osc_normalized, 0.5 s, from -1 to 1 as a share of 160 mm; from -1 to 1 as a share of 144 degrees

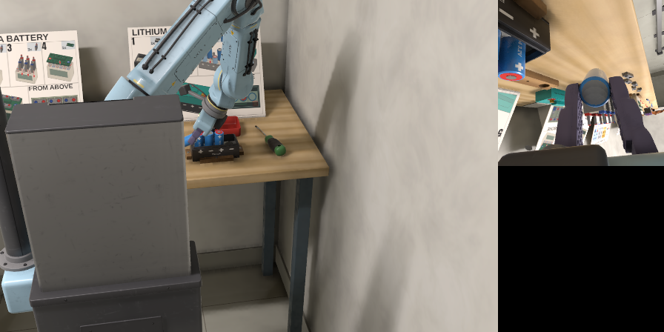R 386 -200 104, 18 51 -84, -94 33 0, 24. Camera -1031 -73 835, 85 -16 -50, -18 -98 1

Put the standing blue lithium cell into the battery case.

[0.132, -0.183, 0.201, -0.219, 0.072, 0.013, 0.71]
